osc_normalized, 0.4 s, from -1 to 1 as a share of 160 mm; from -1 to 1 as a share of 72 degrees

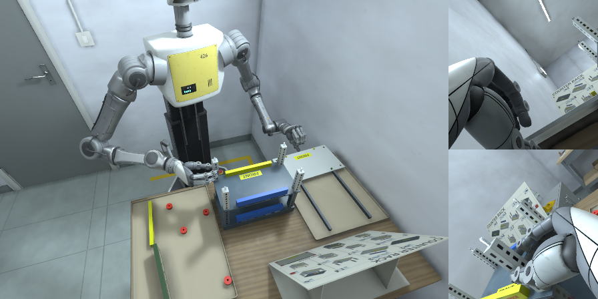R 485 -123 202, 28 96 -9, 96 -28 1, 15, tips 16 39 136, 27 70 137, 8 70 138, -11 44 72. L 449 387 45, 95 -19 -26, -25 5 -97, 15, tips 12 -8 134, 21 -39 116, 5 -41 113, -11 -41 115. Base. Camera 1001 -354 871, -62 34 -71, 50 87 -2

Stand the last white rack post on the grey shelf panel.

[-0.002, 0.002, -0.031, 0.000, 0.000, 0.000, 0.99, -0.018, -0.090, 0.021, 0.005, 0.041, 0.007, 0.004, 0.038, 0.009, 0.000, 0.000, 0.000, 0.000, 0.000, 0.000, 0.000, 0.000, 0.000, 0.71, 0.000, 0.000, 0.000, 0.000, 0.000, 0.000, 0.000, 0.000, 0.000, 0.000, 0.000, 0.000, 0.000, 0.000, 0.000]
